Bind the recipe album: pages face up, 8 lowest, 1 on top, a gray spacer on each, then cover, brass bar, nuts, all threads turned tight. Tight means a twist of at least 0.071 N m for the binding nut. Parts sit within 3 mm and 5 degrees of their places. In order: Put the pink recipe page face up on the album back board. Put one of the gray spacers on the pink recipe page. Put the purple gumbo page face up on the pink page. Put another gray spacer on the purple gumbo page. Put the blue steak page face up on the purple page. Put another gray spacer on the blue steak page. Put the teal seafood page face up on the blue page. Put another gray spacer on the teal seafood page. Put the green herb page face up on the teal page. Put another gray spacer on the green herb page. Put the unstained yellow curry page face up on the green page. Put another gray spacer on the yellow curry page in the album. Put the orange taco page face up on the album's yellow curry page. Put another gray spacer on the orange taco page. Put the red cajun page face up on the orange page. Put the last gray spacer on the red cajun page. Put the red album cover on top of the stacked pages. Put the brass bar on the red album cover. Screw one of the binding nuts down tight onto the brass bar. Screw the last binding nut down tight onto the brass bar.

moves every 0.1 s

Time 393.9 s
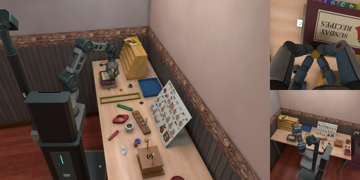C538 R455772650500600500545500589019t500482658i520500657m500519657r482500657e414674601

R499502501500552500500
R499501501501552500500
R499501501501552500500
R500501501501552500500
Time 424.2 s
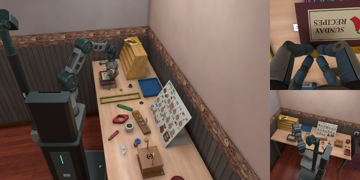C538 R455772650500600500560500580017t500482657i518500656m500518656r482500656e413675601

R500501500500527500500
R500502501500527500500
R500502501500527500500
R500502501500527500500
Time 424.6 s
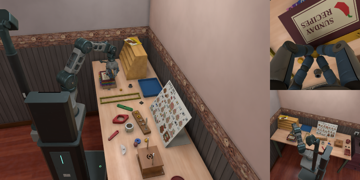C538 R455772650500600500586500550016t500483656i518500656m500518656r483500656e412675601

R500502501500527500500i498499499r504499498
R500502501501527500500
R500502500501527500500
R500502500500527500500
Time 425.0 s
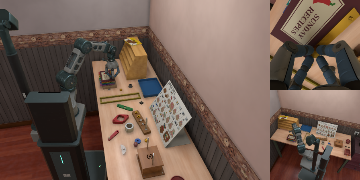C538 R455772650500600500599500513016t500483656i518500656m500518656r483500656e412675601

R500502501500527500500
R500502501500527500500
R500502500500527500500i498499499r504499498
R500502500500527500500
